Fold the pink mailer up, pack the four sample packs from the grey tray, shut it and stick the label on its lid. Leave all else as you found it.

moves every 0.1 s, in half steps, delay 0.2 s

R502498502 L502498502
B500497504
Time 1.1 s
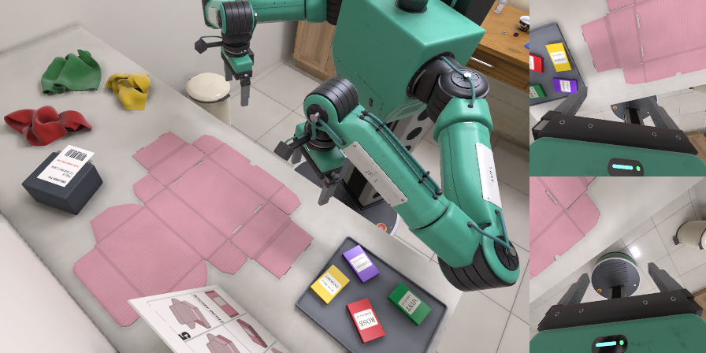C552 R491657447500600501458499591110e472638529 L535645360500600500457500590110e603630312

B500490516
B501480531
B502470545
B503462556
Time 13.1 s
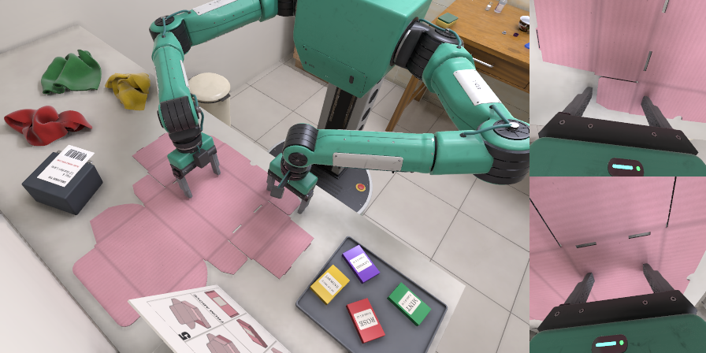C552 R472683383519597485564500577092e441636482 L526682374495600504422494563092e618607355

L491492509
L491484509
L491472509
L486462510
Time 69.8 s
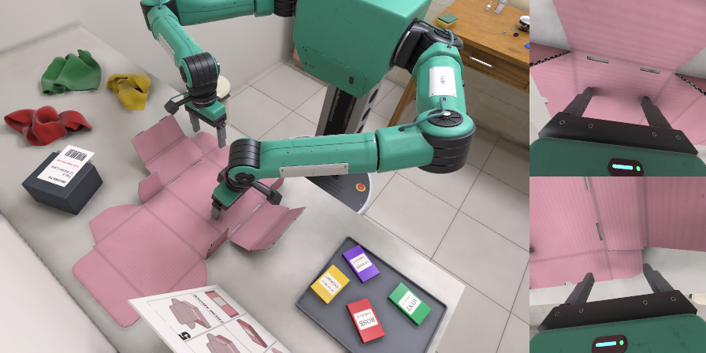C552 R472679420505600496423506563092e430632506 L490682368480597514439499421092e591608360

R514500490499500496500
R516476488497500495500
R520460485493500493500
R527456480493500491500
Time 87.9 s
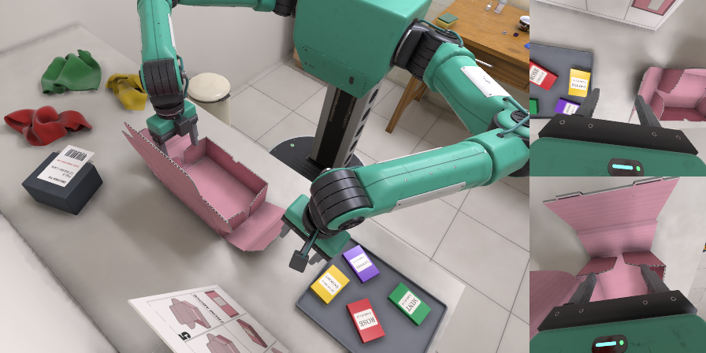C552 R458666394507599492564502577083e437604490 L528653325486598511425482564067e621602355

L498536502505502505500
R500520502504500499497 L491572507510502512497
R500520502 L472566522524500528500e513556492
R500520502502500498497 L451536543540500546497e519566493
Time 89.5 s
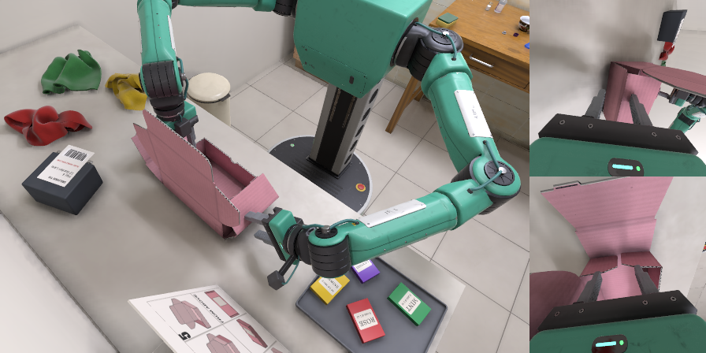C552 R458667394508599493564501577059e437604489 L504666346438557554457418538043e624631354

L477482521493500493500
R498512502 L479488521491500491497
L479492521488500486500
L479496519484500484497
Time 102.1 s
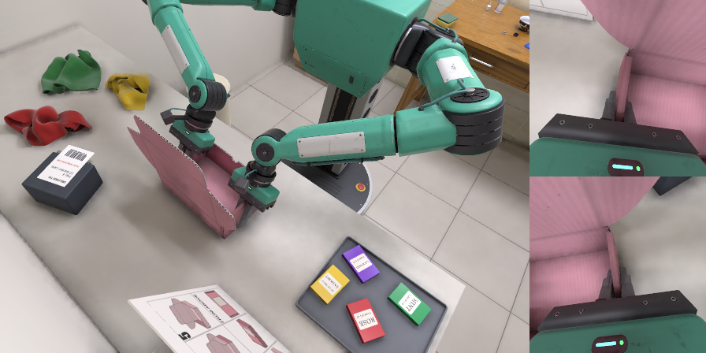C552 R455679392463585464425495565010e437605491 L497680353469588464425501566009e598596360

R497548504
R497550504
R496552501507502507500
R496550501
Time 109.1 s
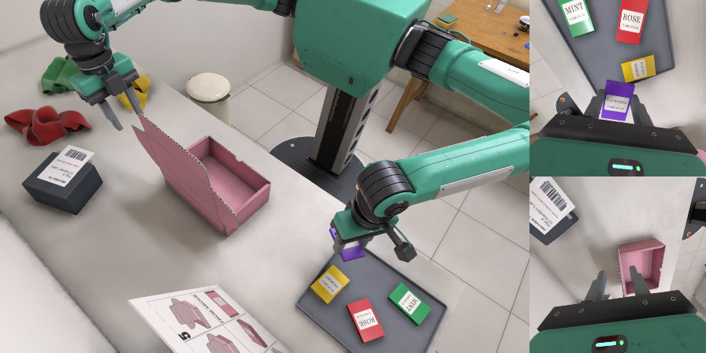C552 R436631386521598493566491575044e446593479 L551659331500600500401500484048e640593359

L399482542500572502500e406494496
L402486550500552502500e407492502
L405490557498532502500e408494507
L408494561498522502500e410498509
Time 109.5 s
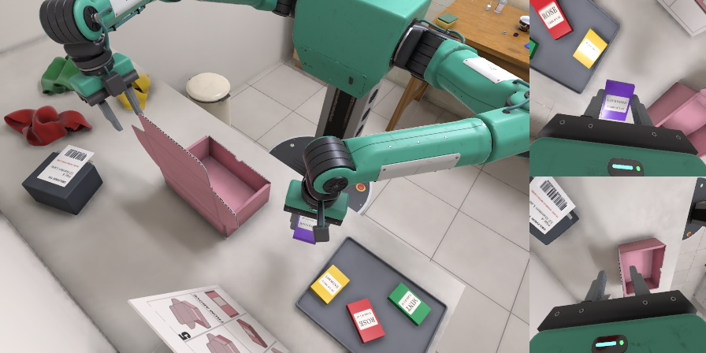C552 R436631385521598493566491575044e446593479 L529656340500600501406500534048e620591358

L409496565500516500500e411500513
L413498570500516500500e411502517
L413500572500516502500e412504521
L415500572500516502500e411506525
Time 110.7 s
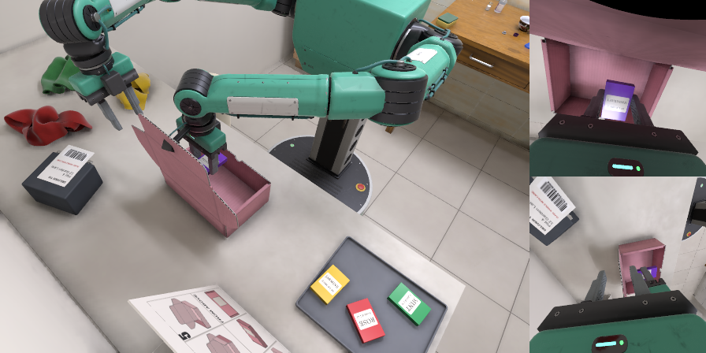C552 R435631386521597493566491575044e446593479 L473663382500600500425500566048e566596376

L502570498
L504544501
L504526501
hold
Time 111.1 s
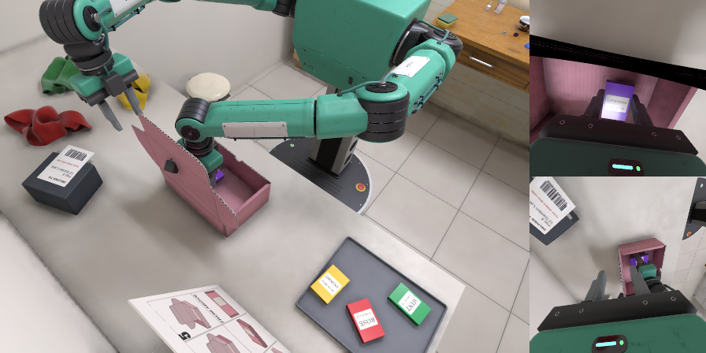C552 R436631386521597493566491575044e446593479 L473680382500600500425500566048e565605375

L502502500
L502498500
hold
hold
hold
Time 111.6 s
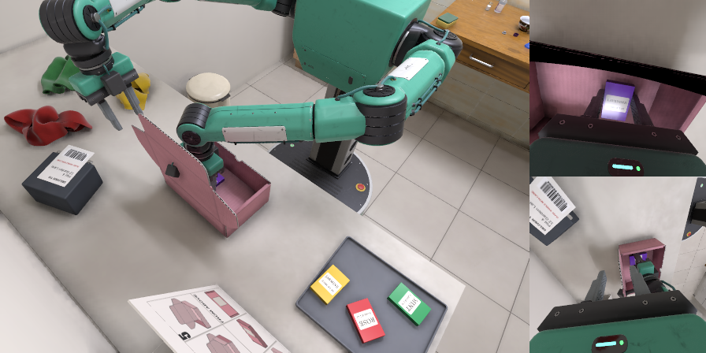C552 R436631386521597493566491575044e446593479 L473681381500600500425500566048e564606375

L504498501
hold
L504496501
hold
L504498501
hold
L502498500500500500514
L502498500
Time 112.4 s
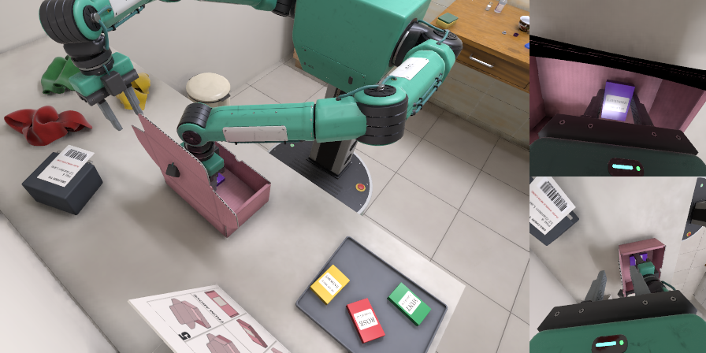C552 R436631386521597493566491575044e446593479 L473681381500600500425500566048e565606374

hold
hold
L502470500
L502422500e501460508
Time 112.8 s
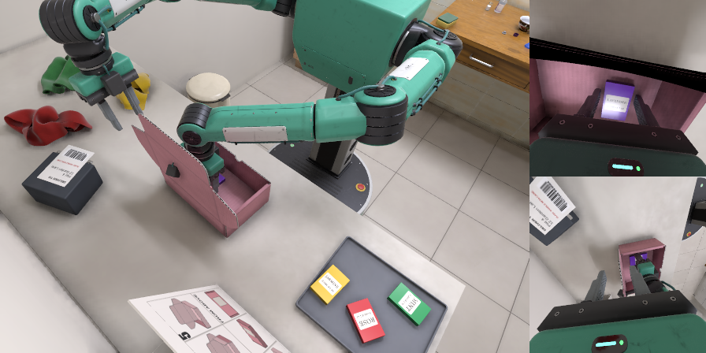C552 R436631386521597493566491575044e446593479 L473681381500600500425500566062e565606374

L508390497
L517384492
L538406473500494500500
L566444449500484500500
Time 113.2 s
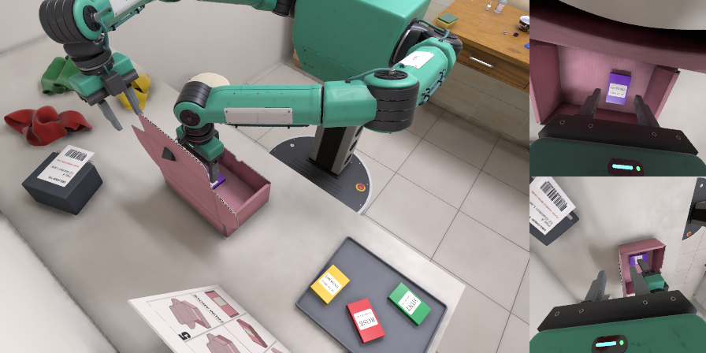C552 R436631386521597493566491575044e446593479 L475661380500600500425500566062e568595375

L589478432500478500500
L596494427500476500500e585490460
L595500429500478498500e582494466
L595500431500478498500e581500470
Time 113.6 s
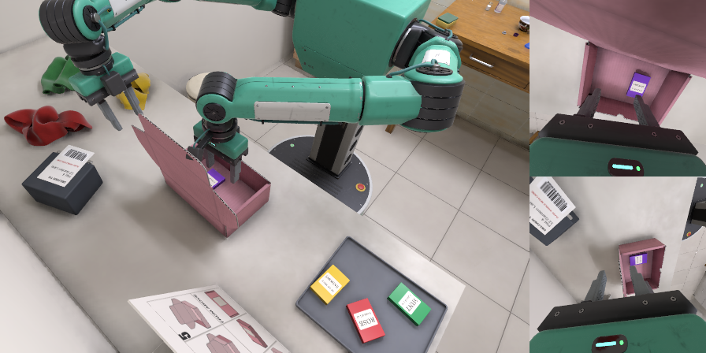C552 R436632385521597493566491575044e446593479 L492654367499600499416500554062e586589367

L593502431500478500500e583502474
L593500429500478500500
L596502427500478500500
L593504429500478498500
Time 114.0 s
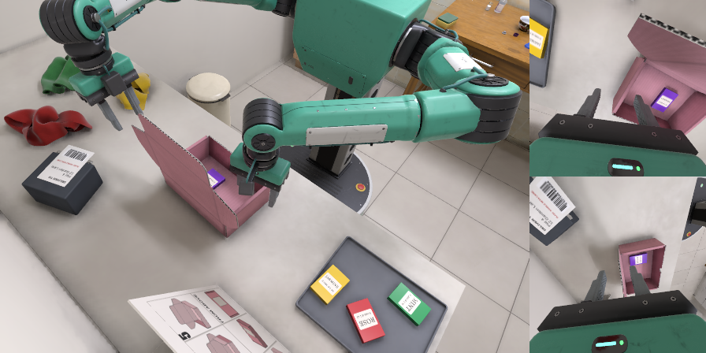C552 R436631386521597493566491575044e446593479 L512654350499600499408500539062e606589360

L592506427500476498500
L588510424500470500500e562512493
L586514422500460500500e555510496
L582514421500454500500e547514497
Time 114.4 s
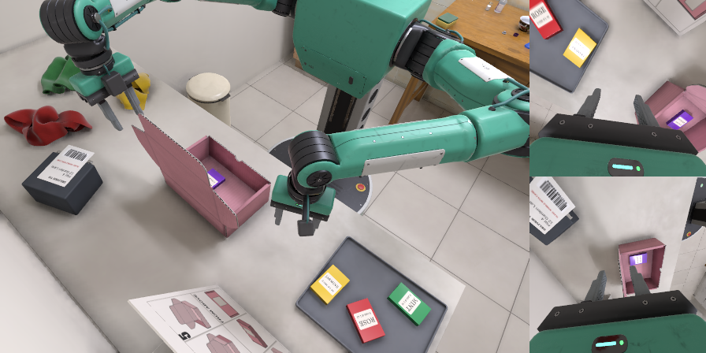C552 R436631386521597493566491575044e446593479 L532656333500600500402500521062e623592358

L581518419500452500500e539518496
L579522419500450500500
L576526420498456498500
L576536420498470498500
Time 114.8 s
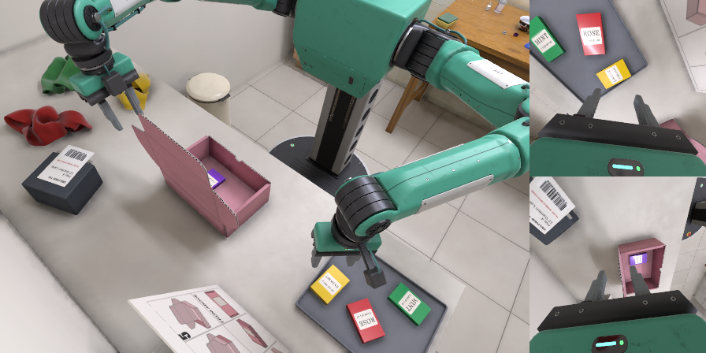C552 R436631385521598493566491575044e446593479 L550660315499600501401499484062e634595357

L567542431498484500500
L552540447
L533528468500498500500
L512510490
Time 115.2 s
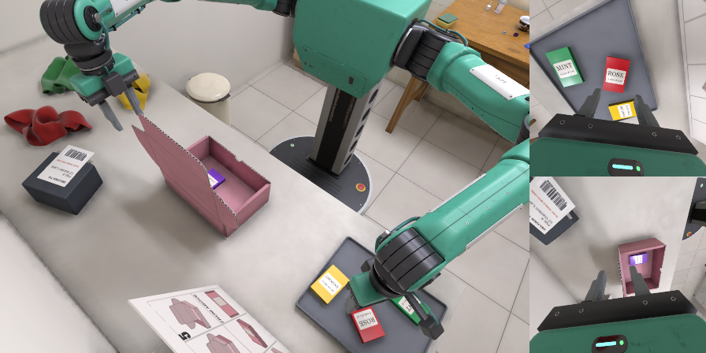C552 R436631385521598493566491575044e446593479 L565670299500600500405500469062e639601356

hold
hold
hold
hold
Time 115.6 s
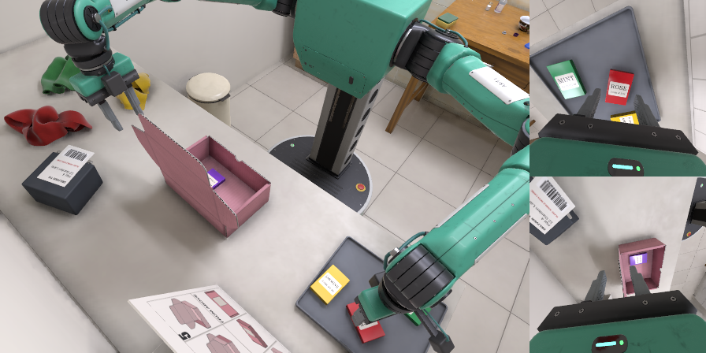C552 R436631385521598493566491575044e446593479 L567671298500600500405500469062e639603356

hold
L497496506
hold
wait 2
L500512502
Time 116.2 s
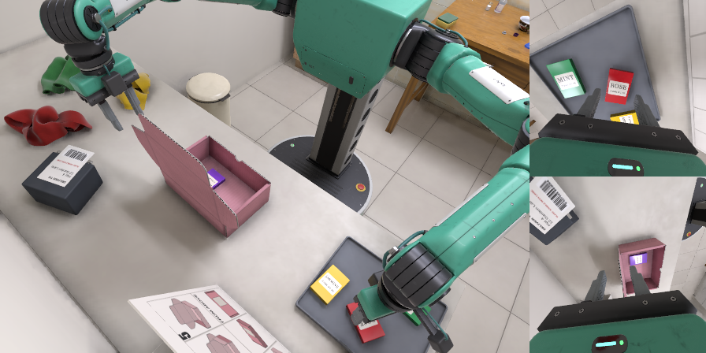C552 R436631385521598493566491575044e446593479 L566671298500600500405500469062e639602356

L498526502e486508498
L500532502
L500530502
L502526502
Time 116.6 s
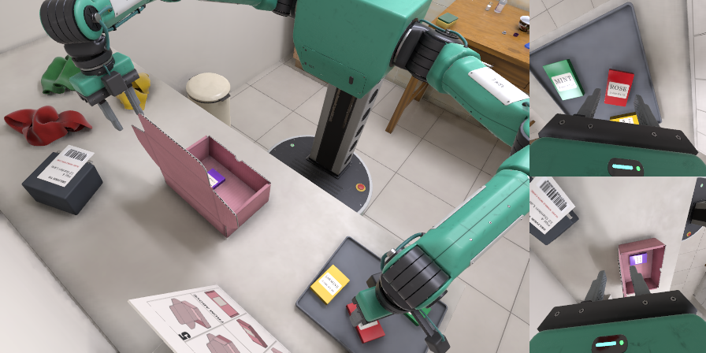C552 R436631385521598493566491575044e446593479 L566675298500600500405500469062e638604356

L500518502
L500508502
hold
hold
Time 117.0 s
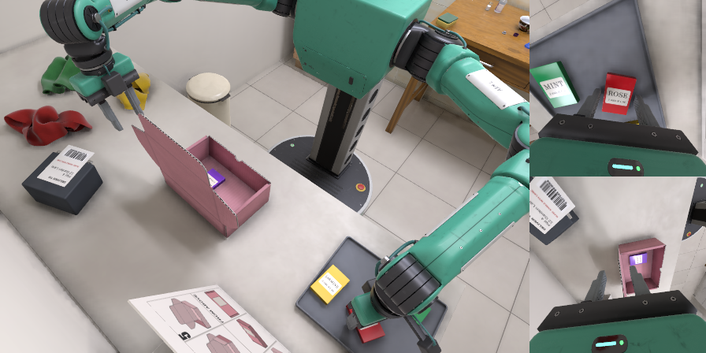C552 R436631385521598493566491575044e446593479 L566681298500600500405500469062e637606355

hold
L501498504498500500482
hold
L500496502500500500500
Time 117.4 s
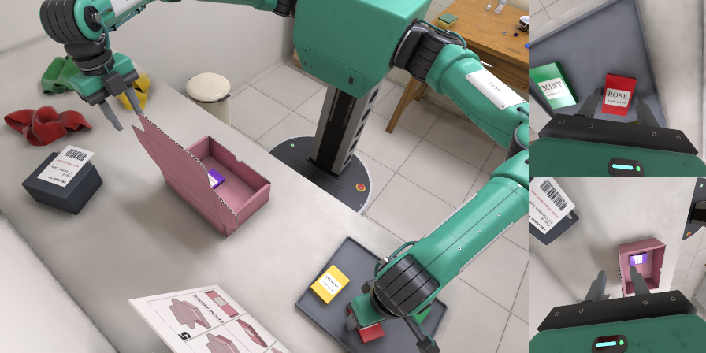C552 R436631385521598493566491575044e446593479 L566681298500600500405500469052e638606355

hold
L499488504
L499472504500500500495
L492444511
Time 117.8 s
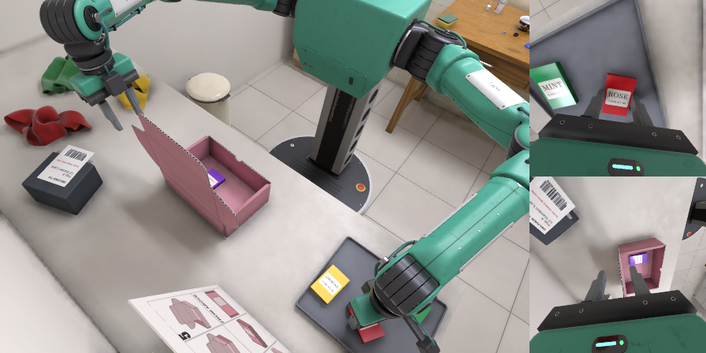C552 R436631385521598493566491575044e446593479 L566680298500600500405500469049e638606355

L480414525
L461412545500512500500e485460506
L442432566500532500500e475464504
L430456579500544500500e467476501
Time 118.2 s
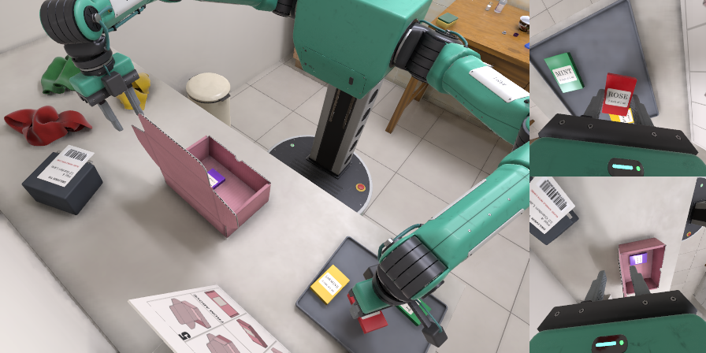C552 R436631385521598493566491575044e446593479 L561665303499600500404499472048e638599357

L425472584500548500500e460484500
L423480586500552500500e454488499
L423480586500552500500e448492498
L421482585502548500500e441492499
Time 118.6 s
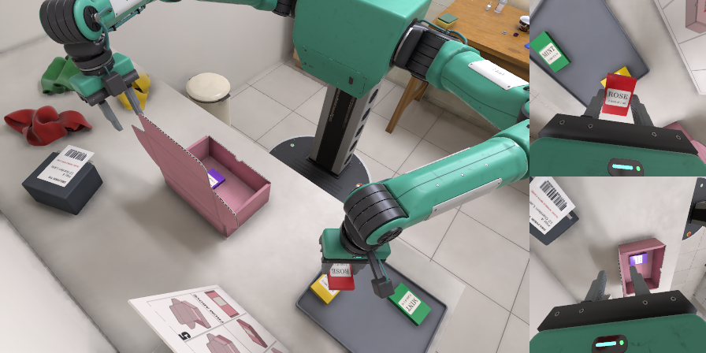C552 R436632385521598493566491575044e446593479 L545658320500600499400500508048e631594357

L419486583502544500500e435490503
L417490581500538500500e428490506
L415492580500528500500e424494507
L416496578500522500500e420496510
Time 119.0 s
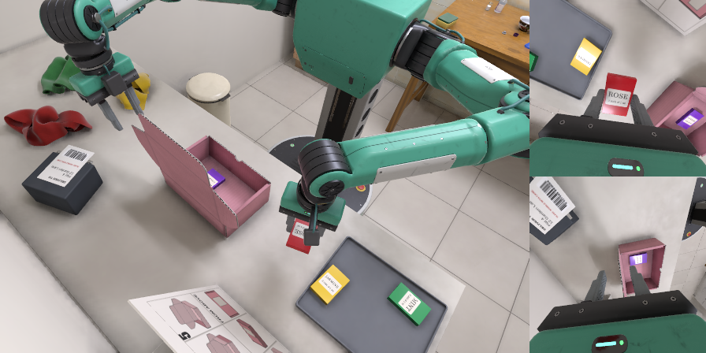C552 R436631385521598493566491575044e446593479 L527655339500600500409500541048e618591358

L414498576500520502500e415498514
L414500576500518502500e413502517
L414500576500518500500e410504523
L416506575500518500500e409510525
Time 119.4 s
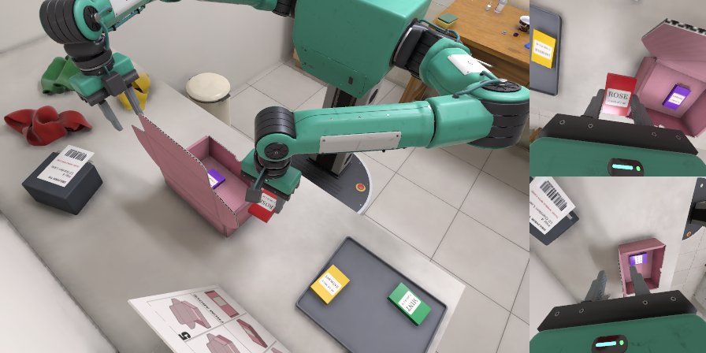C552 R436631386521598493566491575044e446593479 L508655356500600500417500555048e601590361

L419516571500518502500e413518526
L438544553500514502500e430528520
L468582526e457546506
L491598507e474554496
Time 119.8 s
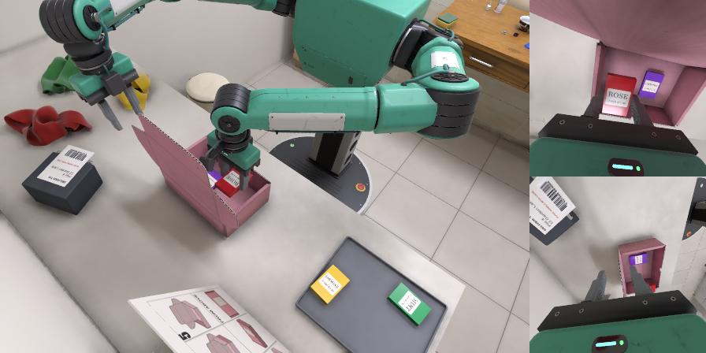C552 R436631386521597493566491575044e446593479 L490660370500600500424501566048e583592367

L502584498e487546494
L504560501
L502534500
L502516502500502500500
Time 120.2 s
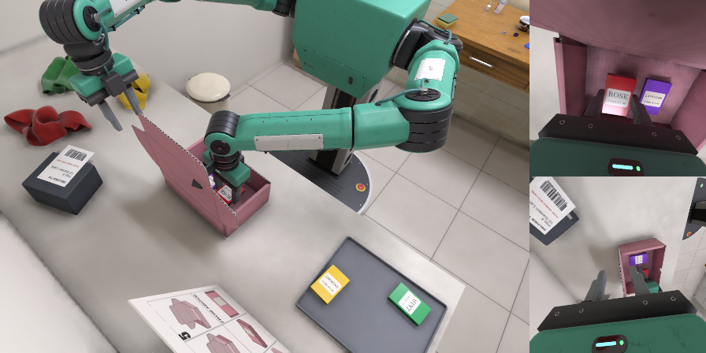C552 R436631385521597493566491575044e446593479 L489679371500600500425500566048e580601366

L502504500
hold
hold
hold
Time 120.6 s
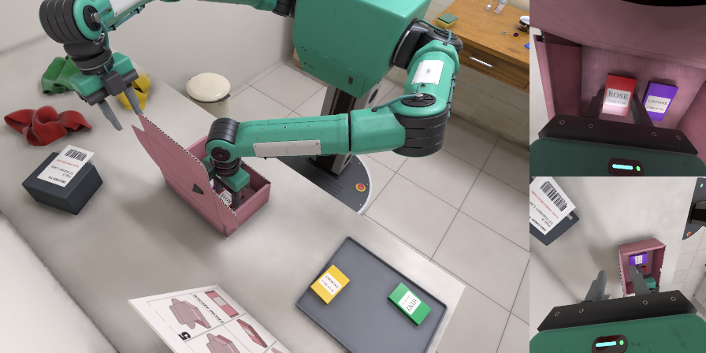C552 R436631386521597493566491575044e446593479 L489681371500600500425500566048e580603366

hold
hold
L504498499
hold
L504498501
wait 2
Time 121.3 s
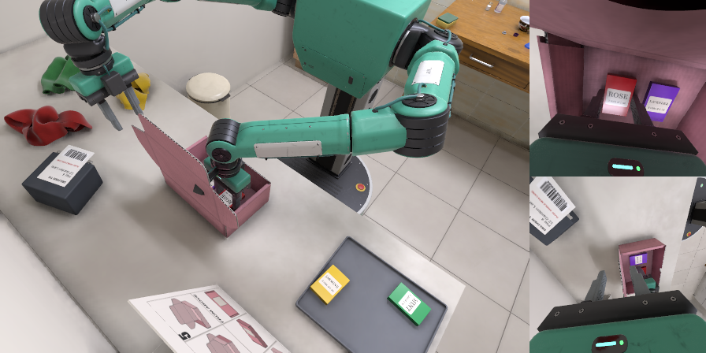C552 R436631386521597493566491575044e446593479 L489681371500600500425500566048e580603365

L502498502500500500514
hold
hold
L502498500
L502490500
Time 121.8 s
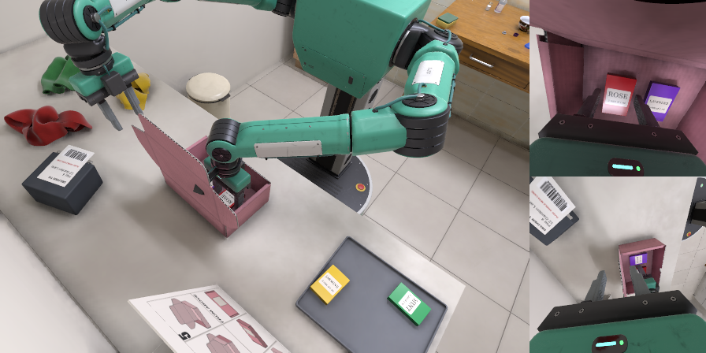C552 R436631386521597493566491575044e446593479 L489681371500600500425500566062e580603365

L502448500
L504404501
L510386498
L522394487500496500500e521450505
L546426462500480500500
